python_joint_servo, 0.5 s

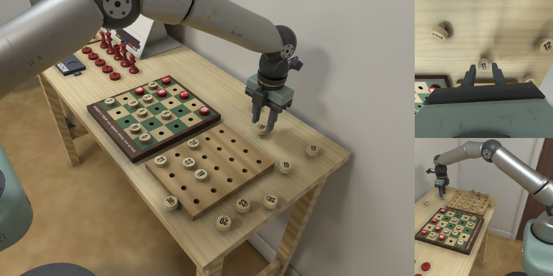R joints 12 59 -6 58 6 63 -23, 701 -173 46, 0 0 -100, 9 -100 0, 37. Torso joints 490. Camera 159 -577 588, 48 56 -68, 78 -63 4
arm.servo_j([0.205, 1.037, -0.105, 1.015, 0.101, 1.092, -0.393])
arm.gripper.move(0.037)
torso.move(0.490)

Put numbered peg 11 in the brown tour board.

arm.servo_j([0.206, 1.059, -0.103, 1.021, 0.101, 1.064, -0.393])
